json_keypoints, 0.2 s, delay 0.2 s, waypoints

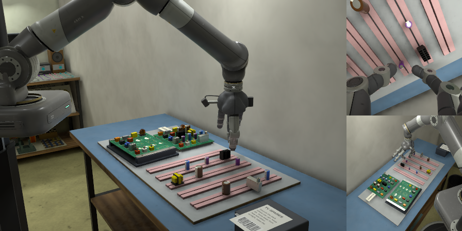R 704 126 903, -1 4 -100, -1 100 4, 28, tips 0 -27 176, 30 124 157, 0 25 178, -30 122 159. Base. Camera 580 -985 1301, -6 96 -27, 100 5 -3
{"arm": {"points": [705.6, 121.3, 1023.0, 704.6, 101.4, 902.3, 704.3, 149.8, 904.0], "thumb": [0.0, -26.8, 175.8], "index": [30.3, 124.2, 157.4], "middle": [0.0, 24.9, 178.3], "ring": [-30.3, 122.2, 159.4]}, "base": [0.0, 0.0, 0.000]}

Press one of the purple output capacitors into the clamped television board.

{"arm": {"points": [724.0, 117.6, 993.9, 725.1, 97.6, 873.1, 722.4, 145.8, 874.8], "thumb": [0.0, -27.1, 175.9], "index": [30.3, 124.2, 157.3], "middle": [0.0, 25.1, 178.4], "ring": [-30.3, 124.5, 156.4]}, "base": [-0.1, 0.0, 0.000]}
